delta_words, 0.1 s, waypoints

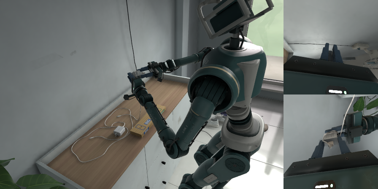R -45 500 1112, -90 0 -44, 42 29 -86, 45. L -111 500 1089, -43 -31 85, 12 -95 -29, 14. Base. Camera 809, -4 50 86, 100 8 0

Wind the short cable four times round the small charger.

R up 1 tipnear 1 close 39 L left 1 tipaway 0 open 16 B500500500
